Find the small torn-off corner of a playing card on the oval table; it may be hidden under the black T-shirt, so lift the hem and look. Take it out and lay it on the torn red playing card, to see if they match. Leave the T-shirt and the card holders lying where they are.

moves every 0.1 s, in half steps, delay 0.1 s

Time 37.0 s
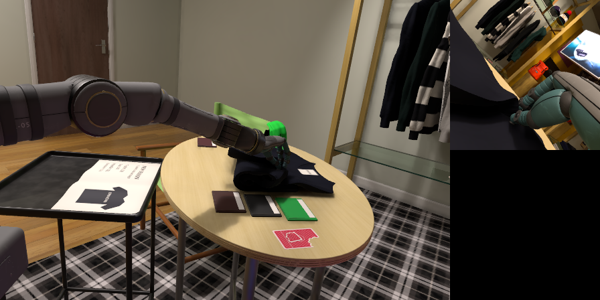C518 R544571456547585525574447541000t513530606i518543606m504543607e452526379

R442430526499514501500e456404501
R432430531499518501500
R417444536499522501500
R403460540499526501500
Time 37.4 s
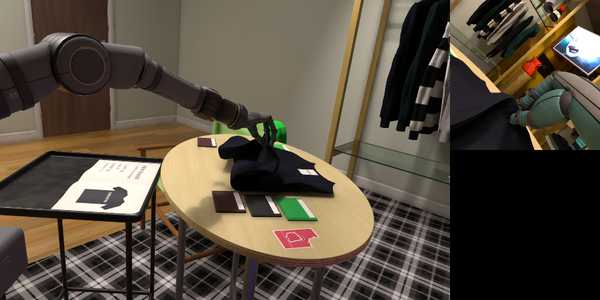C518 R531556459549585520579447532000t513530606i518543606m504543607e443509381

R395476540499526501500
R392486537499526501500
R391500532500526500500
R394514529500524494500
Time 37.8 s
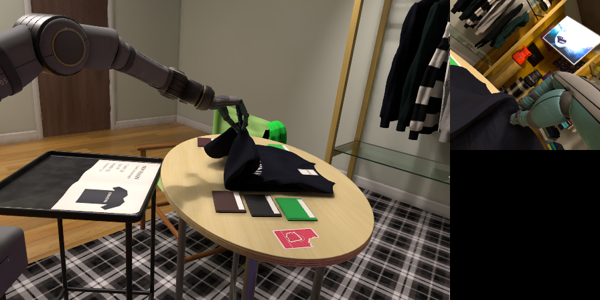C518 R513551464550585512583448520000t513530606i518543606m504543607e435506385

R402542523502518483500
R415564518503514473500
R427578513503510473500
R437578511502506477500e459532522
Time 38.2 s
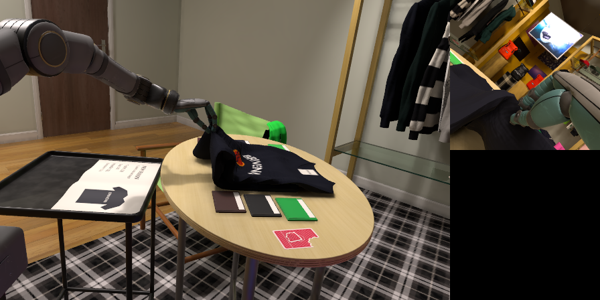C518 R494557468560580507580440509000t513530606i518543606m504543607e424510391

R447576509502502483500
R454574507501500490500
R462568506501500493500
R469560505
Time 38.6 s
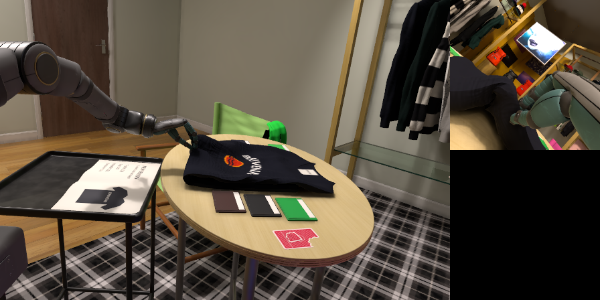C518 R483570468569572506572431506000t513530606i518543606m504543607e418519396

R482540505
hold
hold
hold
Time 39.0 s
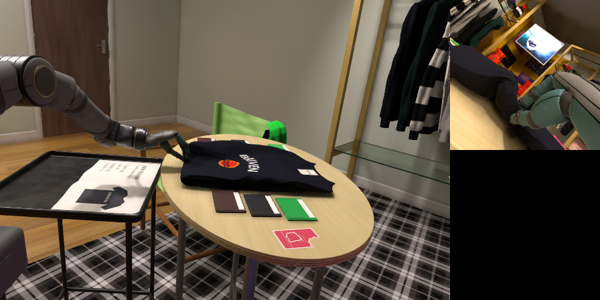C518 R478577469570571506571429506000t513530606i518543606m504543607e416524397

hold
hold
hold
R500506506
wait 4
Rt504533484i498481490m501487492
Rt502523491i499489495m500493495
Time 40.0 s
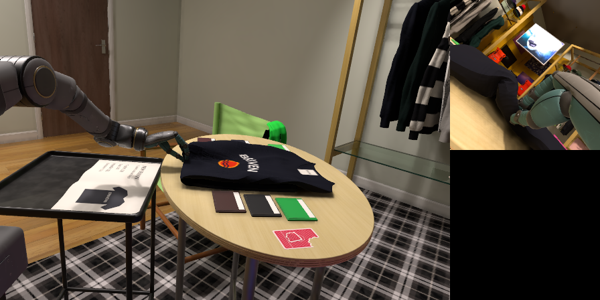C518 R478578469570571506571430506000t513530606i518543606m504543607e416524397

Rt501506497i500502499m500506499
Rt500496499i500509500m501508498
Rt500495499i499510500m501509498
Rt500494499i498508499m501508498
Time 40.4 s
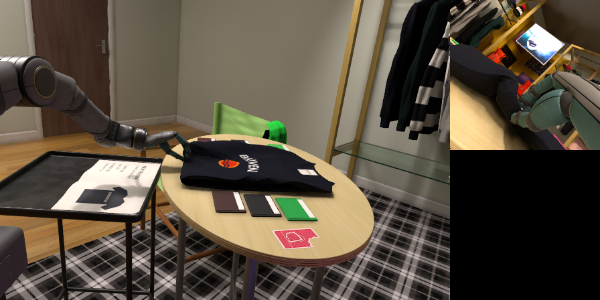C518 R478578469570571506571430506009t513529605i518550606m503550605e416524397

Ri499503500m500504500
R503504505t500499500m500501500
Rt500496500i500503500m500503500
R499500504m500503500
R493498505t500496500
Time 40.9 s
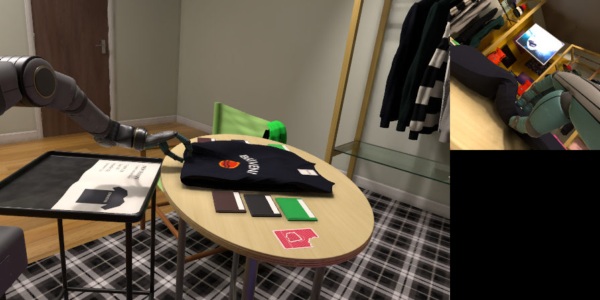C518 R478578469570571506571430506017t513525604i517554606m504554605e416524397

R486494504t500495500i500505500m500505500
R479490503m500504500
R463480502t500494500i500506500m500506500
R451466501t500497500i500503500m500503500
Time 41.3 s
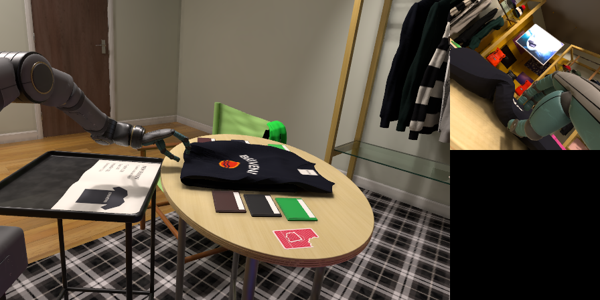C518 R476576468570571506571429506027t513520604i517559605m504559605e414522397

R443446500t500492500i500507500m500507500
R445430499t500494500
R456424498
R469432499
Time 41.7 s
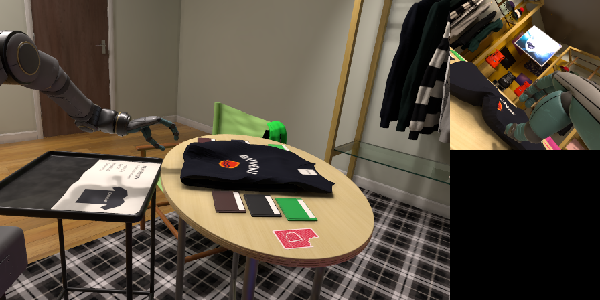C518 R464564468570571507571429506042t512512604i517567605m504567605e408510394

R485460502
hold
hold
R502504504
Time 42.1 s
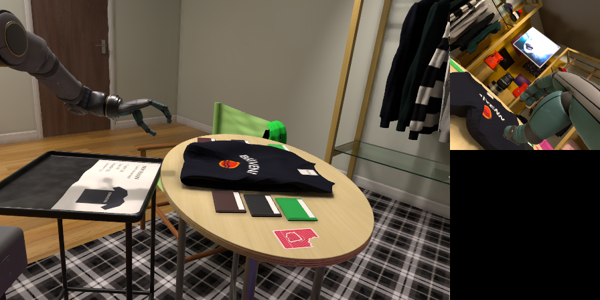C518 R461556467570571506571430506044t512511604i517567605m504568605e407506392

hold
hold
hold
hold
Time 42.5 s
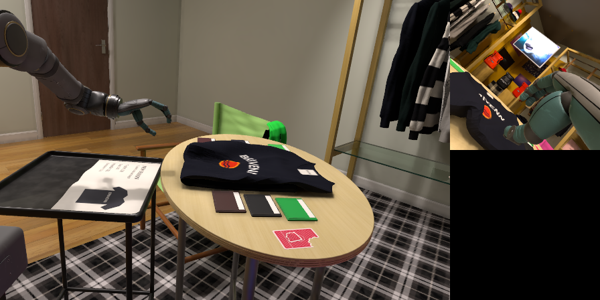C518 R461556467570571506571430506044t512511604i517567605m504568605e407506392

hold
hold
hold
hold
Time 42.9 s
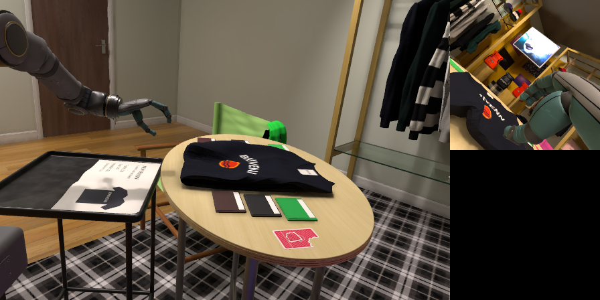C518 R461556467570571506571430506044t512511604i517567605m504568605e407506392

done
